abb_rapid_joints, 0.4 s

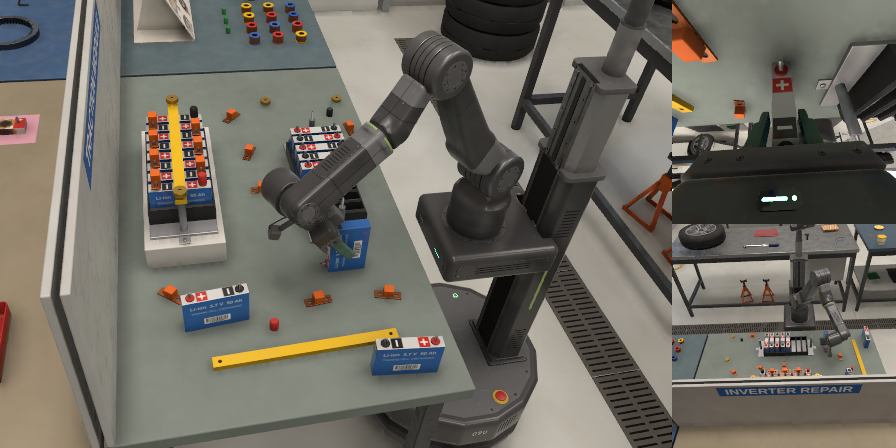R joints -24 44 74 13 98 19, 450 160 61, -63 -3 -78, 5 -100 0, 40. Torso joints 407. Base. Camera 765 1121 1067, -21 -70 -68, -97 21 8
MoveAbsJ [-24.0,44.0,74.1,13.3,98.3,18.8], vmax, fine, tool0;
g_MoveTo 40.2;
Set_torso [407.2];
Set_base [0.0,0.0,0.0];

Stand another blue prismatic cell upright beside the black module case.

MoveAbsJ [-24.0,44.1,74.0,13.3,98.5,18.8], vmax, fine, tool0;
g_MoveTo 0.2;
